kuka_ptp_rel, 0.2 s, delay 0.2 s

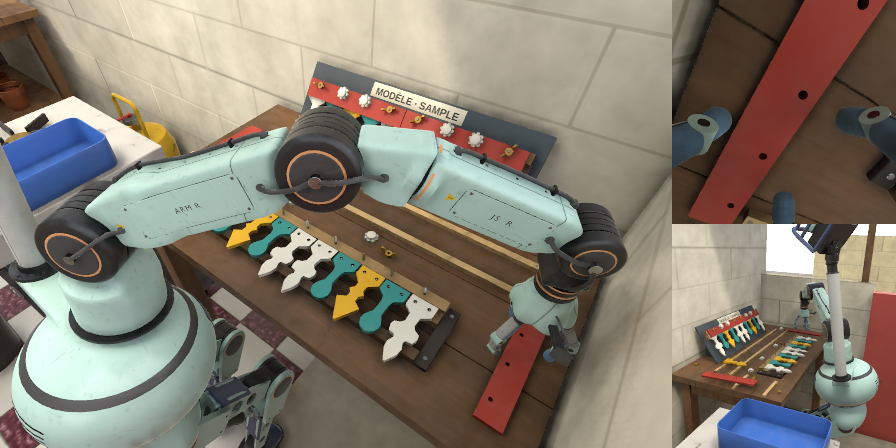R joints 61 56 50 10 69 -154, 308 -586 49, 0 1 -100, 0 100 1, 82, tips 0 -49 147, 42 24 147, -42 24 146. Torso joints 184. Base. Camera -143 -540 676, 55 43 -71, 60 -80 -2

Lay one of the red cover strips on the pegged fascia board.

PTP_REL {A1 -0.15, A2 1.10, A3 0.20, A4 0.08, A5 -1.31, A6 -0.10}
GRIP(82.1)
